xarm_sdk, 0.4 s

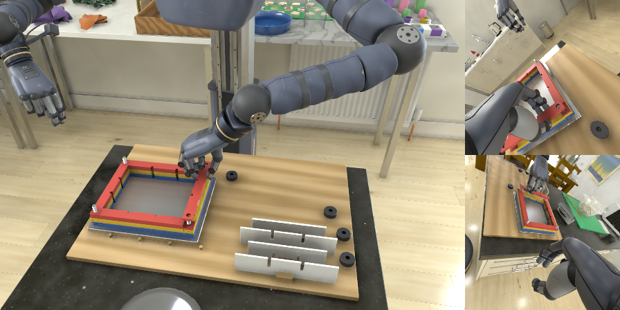R 441 -247 145, 0 1 -100, 42 91 1, 28, tips 14 25 124, 24 68 126, 7 68 125, -10 40 66, -22 39 59. L 436 147 82, 4 -1 -100, -18 98 -2, 14, tips 15 -33 124, 24 -62 125, 5 -62 125, -10 -42 57, -21 -38 54. Base. Camera 994 454 635, -72 -30 -62, -37 93 -2
right.set_servo_cartesian([441.2, -247.3, 145.1, 179.7, 0.0, 155.0])
right.set_gripper_position(246)
right.move_thumb(14.5, 25.2, 124.3)
right.move_index(23.6, 68.1, 125.6)
right.move_middle(6.5, 67.9, 125.0)
right.move_ring(-10.0, 40.0, 65.5)
right.move_little(-21.7, 38.8, 59.1)
left.set_servo_cartesian([435.7, 146.9, 82.3, -178.7, 2.3, -169.4])
left.set_gripper_position(126)
left.move_thumb(14.9, -32.6, 123.9)
left.move_index(24.3, -62.0, 124.9)
left.move_middle(5.5, -61.5, 125.0)
left.move_ring(-9.7, -41.7, 57.2)
left.move_little(-20.5, -38.1, 54.2)
base.move(0.0, 0.0, 0.0)

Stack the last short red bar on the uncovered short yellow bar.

right.set_servo_cartesian([441.0, -247.1, 145.2, 179.7, 0.0, 155.0])
right.set_gripper_position(247)
right.move_thumb(14.6, 24.5, 124.3)
right.move_index(23.6, 68.2, 125.6)
right.move_middle(6.5, 68.0, 124.9)
right.move_ring(-10.0, 40.2, 65.6)
right.move_little(-21.4, 38.8, 59.2)
left.set_servo_cartesian([435.6, 147.2, 78.0, -178.7, 2.4, -169.4])
left.set_gripper_position(4)
left.move_thumb(17.9, -58.3, 112.7)
left.move_index(21.9, -48.3, 119.9)
left.move_middle(5.1, -47.9, 118.9)
left.move_ring(-9.9, -41.9, 56.7)
left.move_little(-20.3, -38.1, 54.2)
